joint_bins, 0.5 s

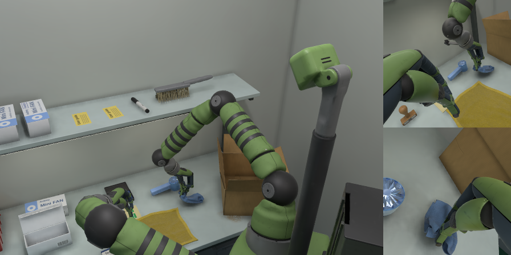R joints 35 51 18 98 -65 76 156, 497 -477 59, -12 13 -99, -66 -75 -2, 0, tips 16 25 147, 15 42 144, 6 35 74. L joints -5 59 19 88 -141 -34 90, 597 -149 211, -24 -36 -90, -26 92 -30, 5, tips 17 -26 146, 15 -60 144, 6 -33 82. Torso joints 532. Camera 14 813 1283, 28 -80 -53, -94 -34 1

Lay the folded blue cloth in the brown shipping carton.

133 116 133 144 121 121 124 0 128 128 128 128 128 128 128 127 128 128 128 128 128 128 128 128 5 128 128 127 128 128 128 128 128 128 128
